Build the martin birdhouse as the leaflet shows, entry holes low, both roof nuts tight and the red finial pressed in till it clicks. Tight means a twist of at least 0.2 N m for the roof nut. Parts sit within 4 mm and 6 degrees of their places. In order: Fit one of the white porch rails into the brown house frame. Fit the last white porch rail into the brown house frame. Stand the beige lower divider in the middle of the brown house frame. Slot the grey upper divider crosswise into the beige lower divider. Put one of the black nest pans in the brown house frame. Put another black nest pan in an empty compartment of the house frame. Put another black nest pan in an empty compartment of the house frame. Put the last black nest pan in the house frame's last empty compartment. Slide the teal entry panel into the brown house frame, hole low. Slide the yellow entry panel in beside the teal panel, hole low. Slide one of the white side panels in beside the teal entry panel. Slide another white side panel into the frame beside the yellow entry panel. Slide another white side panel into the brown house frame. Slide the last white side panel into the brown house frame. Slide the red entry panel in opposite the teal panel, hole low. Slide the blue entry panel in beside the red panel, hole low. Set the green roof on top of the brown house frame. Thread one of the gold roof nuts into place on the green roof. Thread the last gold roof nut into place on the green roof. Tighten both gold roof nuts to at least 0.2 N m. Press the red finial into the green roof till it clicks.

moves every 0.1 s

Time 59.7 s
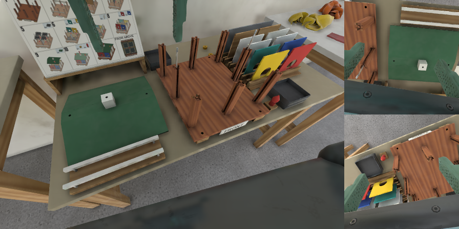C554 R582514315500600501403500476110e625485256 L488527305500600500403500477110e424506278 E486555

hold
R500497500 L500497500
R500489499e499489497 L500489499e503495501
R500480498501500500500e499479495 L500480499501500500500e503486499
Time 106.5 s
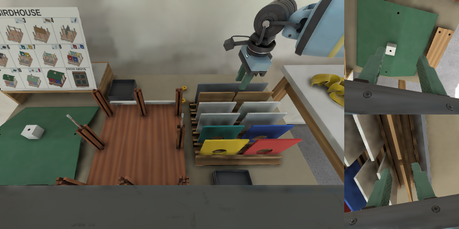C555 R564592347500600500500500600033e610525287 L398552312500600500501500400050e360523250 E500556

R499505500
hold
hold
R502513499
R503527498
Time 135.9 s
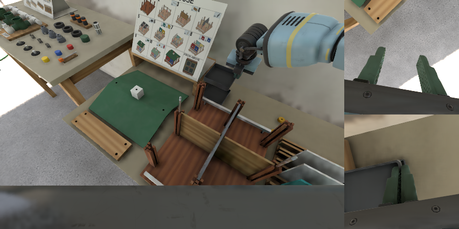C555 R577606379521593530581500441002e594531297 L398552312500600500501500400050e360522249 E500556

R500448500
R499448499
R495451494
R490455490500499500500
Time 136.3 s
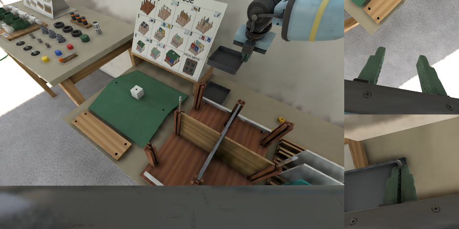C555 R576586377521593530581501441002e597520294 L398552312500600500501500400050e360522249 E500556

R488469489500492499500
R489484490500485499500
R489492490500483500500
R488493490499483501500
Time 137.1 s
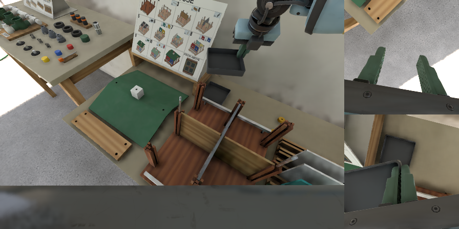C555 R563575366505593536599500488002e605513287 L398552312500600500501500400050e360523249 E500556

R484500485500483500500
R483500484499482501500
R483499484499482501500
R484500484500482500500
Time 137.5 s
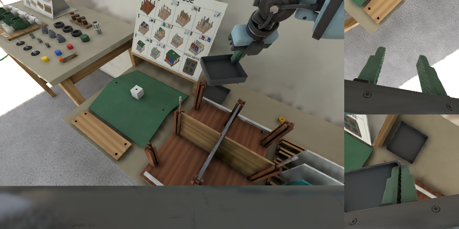C555 R556575359495593536599500515002e609513284 L398552312500600500501500400050e360522249 E500556

R483500484500482500500
R483500483499483500500
R483500483499483500500
R484500483500482500500
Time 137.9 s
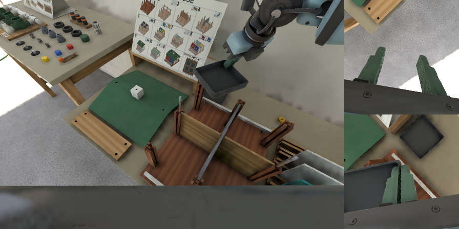C555 R548575352486593533591499541002e611513283 L398552312500600500501500400050e360522249 E500556

R484500483500482500500
R484500484499482501500
R486501487499483501500e502501499
R489501490500483500500
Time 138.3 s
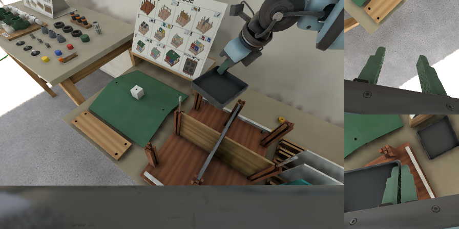C555 R542575346478593528579500562002e613515283 L398552312500600500501500400050e360522249 E500556

R492500492500482500500
R493502491499483500500
R489506488499487500500
R485513484500492500500
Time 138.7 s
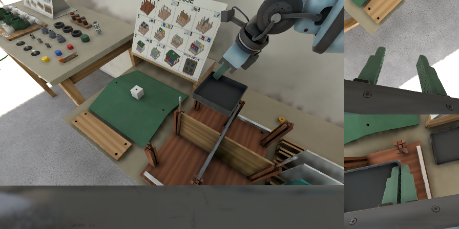C555 R538576342472593522561500579002e613517283 L398552312500600500501500400050e360523249 E500556

R487521486500496500500
R493524492
R497516497
hold
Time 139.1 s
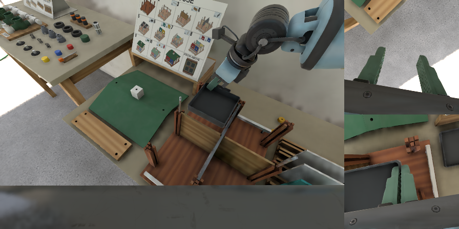C555 R534585338471593521558500581002e612520285 L398552312500600500501500400050e360523249 E500556

hold
hold
R501506502
R502513503
R501520502e498506503
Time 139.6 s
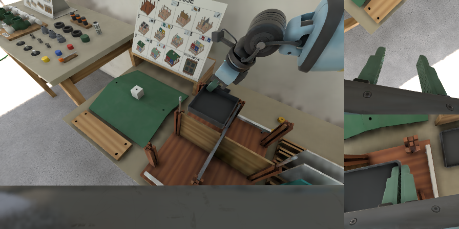C555 R534588339471594521559500581002e612522285 L398552312500600500501500400050e360523250 E500556

R500525501e497508504
R500531500e497514505
R500537499e496517506
R500540500500500501500e497518505
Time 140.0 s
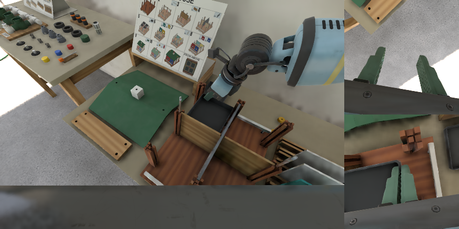C555 R534599339472594521559500581002e611527287 L398552312500600500501500400050e360523250 E500556

R500542499e495520506
R499538501
R499535502
R499528503
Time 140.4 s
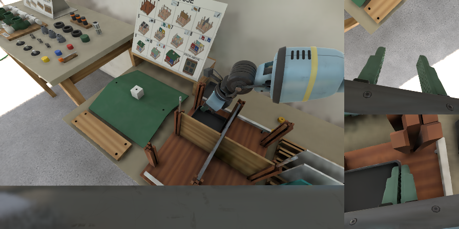C555 R534617339471593521559500581002e608536290 L398552312500600500501500400050e360522249 E500556

R500521503
R499510502
R500503501
hold
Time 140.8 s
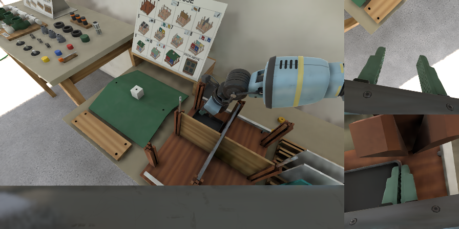C555 R534625341471593521559500581002e606539291 L398552312500600500501500400050e360522249 E500556

hold
R500502500
R501505501
R501506501
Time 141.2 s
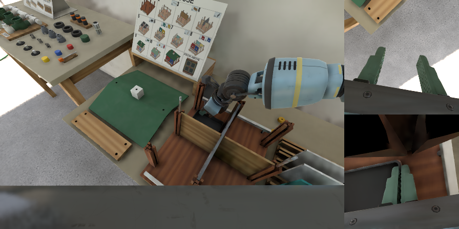C555 R535626341471593521559500581002e606540291 L398552312500600500501500400050e360523249 E500556

R500505501500501500520
hold
hold
hold
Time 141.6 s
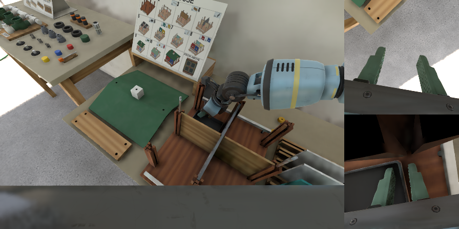C555 R534627341471593521559500580022e606541291 L398552312500600500501500400050e360523250 E500556

R501497500
R501485500
R501472501e505482497
R505462505
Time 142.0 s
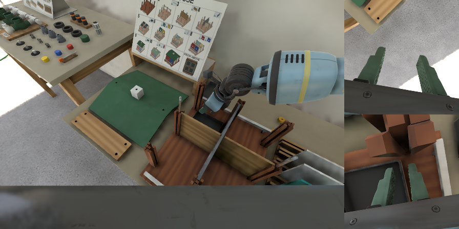C555 R535618341471593521559500580022e607537290 L398552312500600500501500400050e360522249 E500556

R511458511
R516467516499504500500
R517479518500509500500
R514490515500514499500
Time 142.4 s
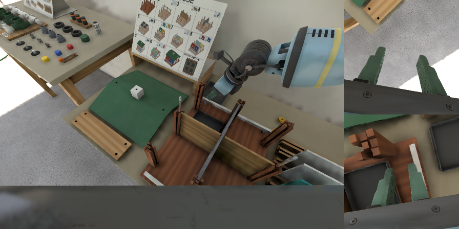C555 R542606348473593524567500575022e611531288 L398552312500600500501500400050e360522249 E500556

R510495511500517500500
R509498509500518500500
R510498509500518500500e497493501
R510499509500518500500
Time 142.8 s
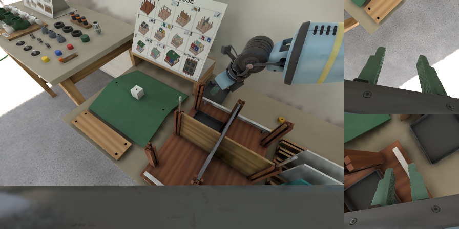C555 R546605352481593530585500553022e610529288 L398552312500600500501500400050e360523250 E500556

R510500510500518500500
R513501512500518499500
R516500515500518499504
R517500516500518500500
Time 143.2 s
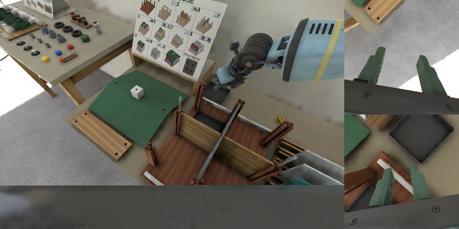C555 R552605358490594534596500528026e609528289 L398552312500600500501500400050e360523250 E500556

R517500516501518500500
R517500516501518500500
R517500516500518500500e493498504
R515500514500518500500e491496505
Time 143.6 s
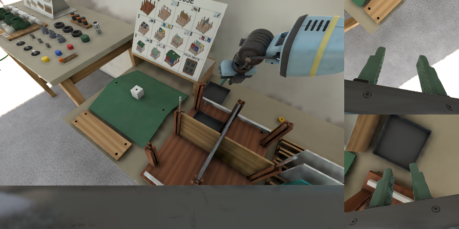C555 R560605365500593536600500500026e607528290 L398552312500600500501500400050e360523250 E500556

R513500512500518500500e491498505
R512500510500518499500e491500505
R511500509500518500500
R510502507500518500500
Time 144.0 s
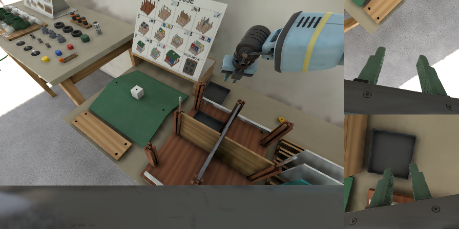C555 R565605369508594534597500476026e603528292 L398552312500600500501500400050e360523250 E500556

R509502507500519500500
R508503507500518499500
R509503507500517499500
R513507511500515500500
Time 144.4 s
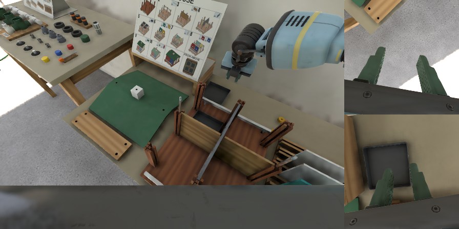C555 R569606372519593530585500447026e598529295 L398552312500600500501500400050e360523250 E500556

R517514516500512500500
R518526517
R516536516
R510537509501500500500
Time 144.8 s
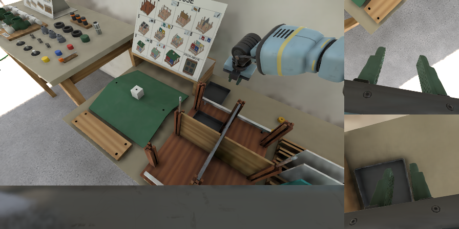C555 R577619379521594528580500440026e593538298 L398552312499600500501500400050e360523249 E500556

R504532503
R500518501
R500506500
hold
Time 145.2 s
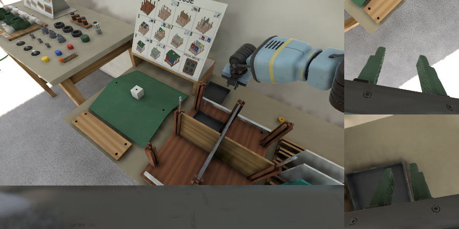C555 R577625380521593529580500441026e591544298 L398552312500600500501500400050e360523250 E500556

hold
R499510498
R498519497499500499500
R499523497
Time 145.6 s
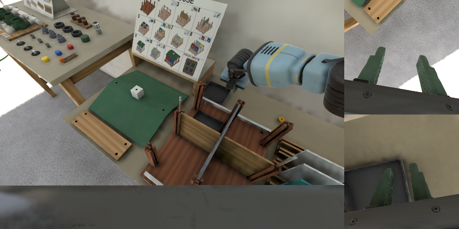C555 R577631379522593528580499441026e590547298 L398552312500600500501500400050e360523250 E500556

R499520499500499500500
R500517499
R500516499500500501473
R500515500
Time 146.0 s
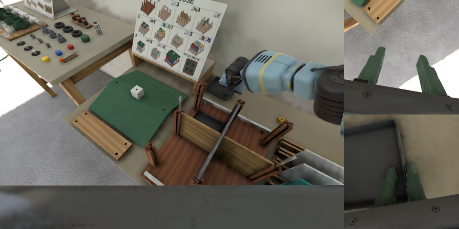C555 R577637378522593528581499441017e588552299 L398552312500600500501500400050e360523250 E500556

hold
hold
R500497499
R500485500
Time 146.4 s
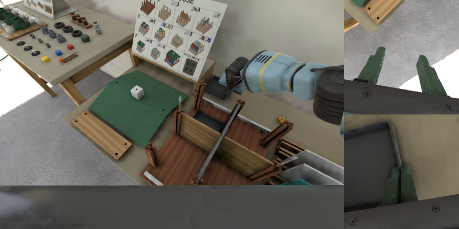C555 R577637379521593529581499441002e588552299 L398552312500600500501500400050e360523250 E500556

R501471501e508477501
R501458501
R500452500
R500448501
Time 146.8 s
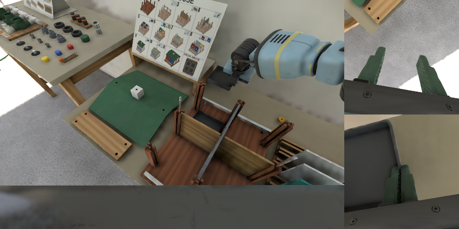C555 R577620379521593529581500441002e593540298 L398552312500600500501500400050e360523250 E500556

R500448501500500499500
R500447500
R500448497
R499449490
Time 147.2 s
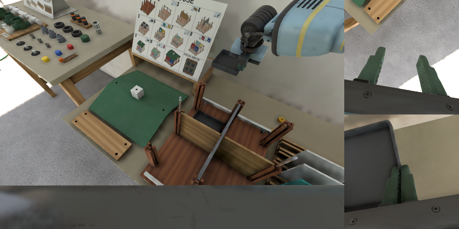C555 R577595377522593529581499441002e597528295 L398552312500600500501500400050e360523249 E500556

R498452484
R497464482500494500500e515476487 Le500500500
R496476483499488500500
R497486484499484500500
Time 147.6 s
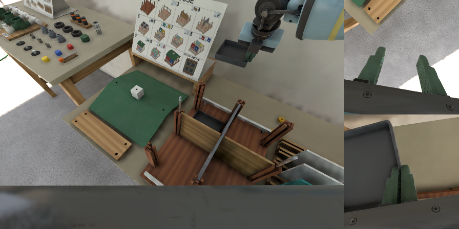C555 R575580370518593531588499452002e604517290 L398552312500600500501500400050e360522250 E500556

R496489486500482500500
R496492485500482501500
R495492484500482501500
R495494482500482500500
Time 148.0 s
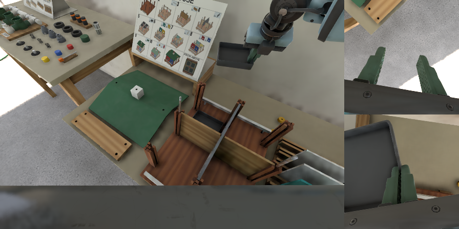C555 R573577363509593535598499478002e612516283 L398552312500600500501500400050e360522249 E500556

R495495481499482500500
R495497480499483500500
R495498478500482501500
R495498477500482501500e516499484
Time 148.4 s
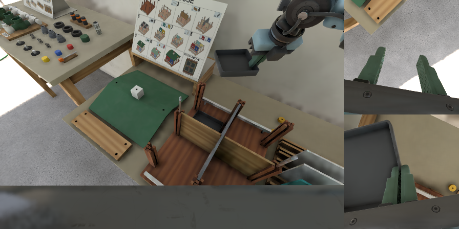C555 R571575353498593536600500506002e620516277 L398552312500600500501500400050e360522249 E500556

R495499477499482500500
R495500477499482500500
R495501476500482500500
R495499476500482501500
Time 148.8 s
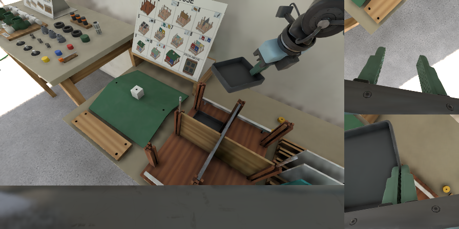C555 R568576343489593534594499534002e626517270 L398552312500600500501500400050e360522249 E500556

R495499476499483501500
R495500475499483500500
R495500476500482500500
R495500479500482500500
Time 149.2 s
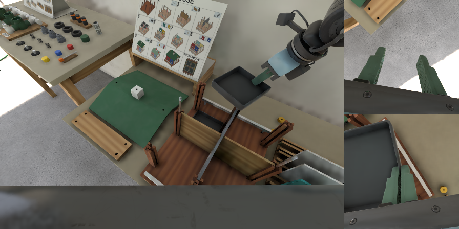C555 R566575332480593529582499558002e631520264 L398552312500600500501500400050e360522249 E500556

R496500482499482500500
R497500487499482500500
R497502489500483501500e503502495
R497507483500487501500
